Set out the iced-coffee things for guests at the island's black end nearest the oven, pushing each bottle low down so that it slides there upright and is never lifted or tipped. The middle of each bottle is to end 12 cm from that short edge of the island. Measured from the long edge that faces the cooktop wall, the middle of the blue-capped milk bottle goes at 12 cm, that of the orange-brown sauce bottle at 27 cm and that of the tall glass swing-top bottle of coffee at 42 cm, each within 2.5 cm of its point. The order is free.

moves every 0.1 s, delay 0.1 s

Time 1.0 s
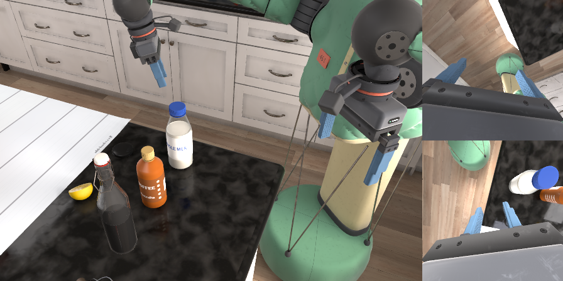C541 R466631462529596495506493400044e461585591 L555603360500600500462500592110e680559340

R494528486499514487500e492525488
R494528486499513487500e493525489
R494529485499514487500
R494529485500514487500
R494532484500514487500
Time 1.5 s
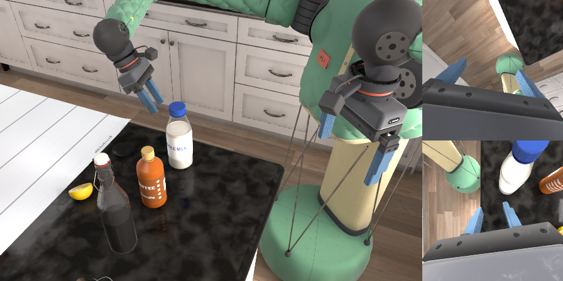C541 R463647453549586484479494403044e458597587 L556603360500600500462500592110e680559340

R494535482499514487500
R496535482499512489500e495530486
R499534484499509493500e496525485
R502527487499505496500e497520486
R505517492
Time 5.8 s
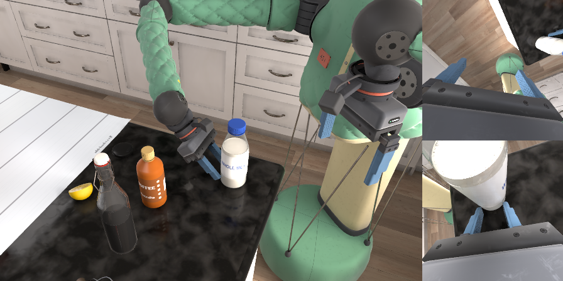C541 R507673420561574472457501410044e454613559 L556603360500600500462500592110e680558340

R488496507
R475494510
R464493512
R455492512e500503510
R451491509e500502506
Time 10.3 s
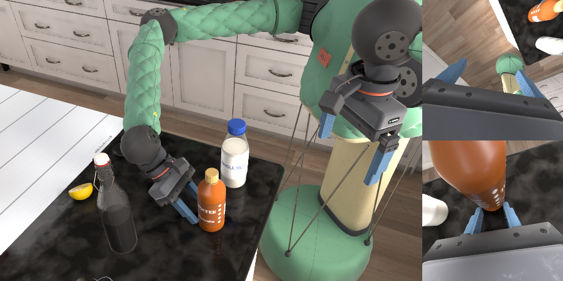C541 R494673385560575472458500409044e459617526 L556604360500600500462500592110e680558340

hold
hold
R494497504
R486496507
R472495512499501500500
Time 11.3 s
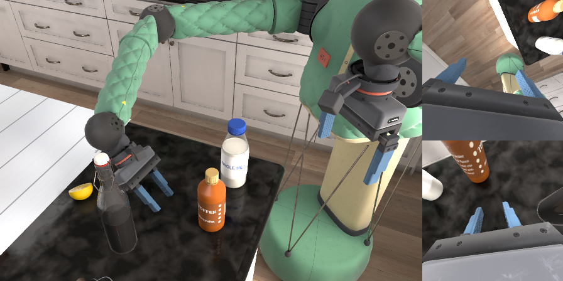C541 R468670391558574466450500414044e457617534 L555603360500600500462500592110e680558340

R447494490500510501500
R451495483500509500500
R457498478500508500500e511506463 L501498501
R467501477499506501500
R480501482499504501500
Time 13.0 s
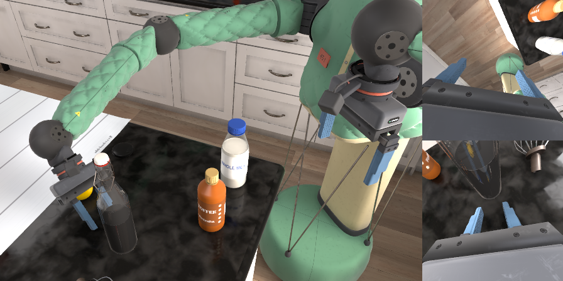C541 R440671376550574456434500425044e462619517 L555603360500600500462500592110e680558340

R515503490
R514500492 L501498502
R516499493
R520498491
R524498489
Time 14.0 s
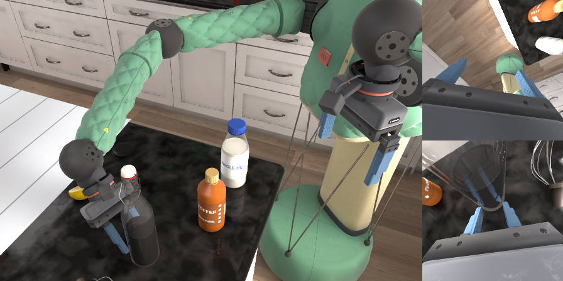C541 R460673363550575456434500425044e465618510 L556604360500600500462500592110e680557339

R524498488
R526498488
R525498488
R523498489
R522498490
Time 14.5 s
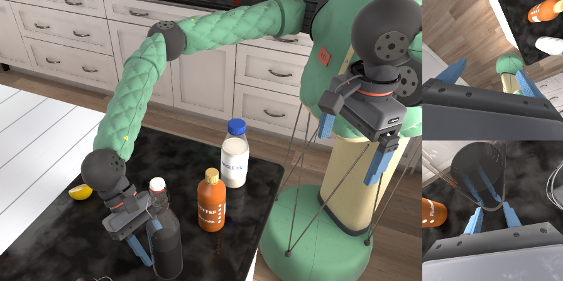C541 R473673355550575456434500425044e467618505 L555603360500600500462500592110e680557339

R517498493
R511498496
hold
hold
hold
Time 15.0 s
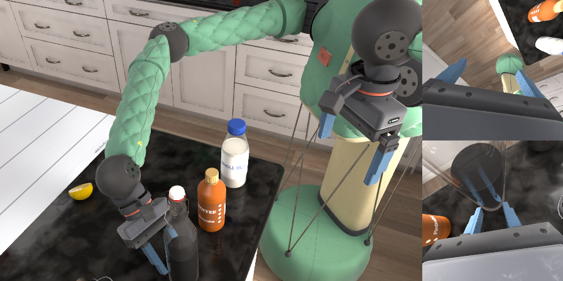C541 R481673351550575456434500425044e469618501 L555603360500600500462500592110e680557339

R497497505
R492495509500500500522
R484490516e498499504 Le494499499
R477485522500500500540e496497509
R473477526500500500523e494494513
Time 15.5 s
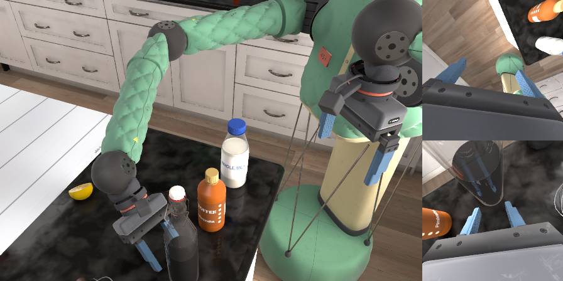C541 R477672355550575456434500425065e467616504 L555604360500600500462500592110e680557340

R472472526500499500526e495494513
R474464524e496489510
R478468522500500500500e497492508
R482468517e499491505
R487472513e501491501 L501498501
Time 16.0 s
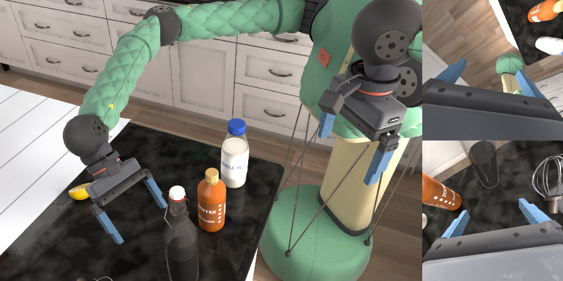C541 R463657367550575456435500424110e463609515 L555603360500600500462500592110e680557340

R492479509
R495487507
R499494504
hold
R501498501
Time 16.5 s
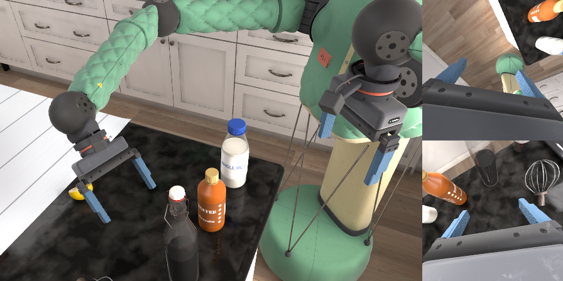C541 R458648371550575456435500424110e462605519 L555603360500600500462500592110e680558340

hold
hold
hold
hold
hold
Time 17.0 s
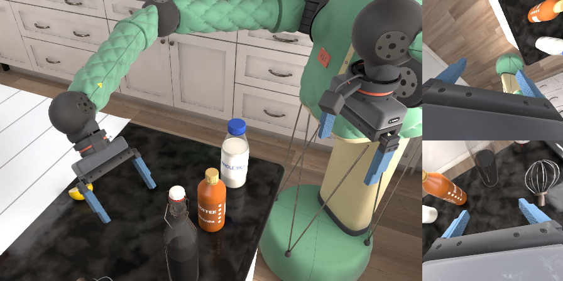C541 R458648371550575456435500424110e462605519 L555603360500600500462500592110e680558340

hold
hold
hold
hold
hold
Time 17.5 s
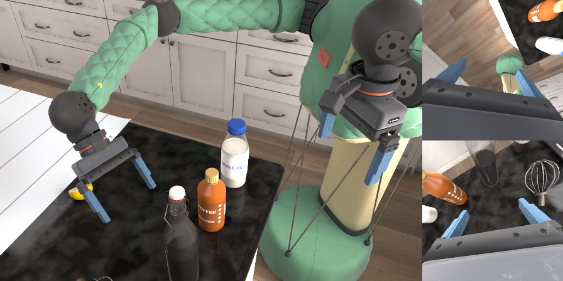C541 R458648371550575456435500424110e462605519 L555603360500600500462500592110e680558340

done
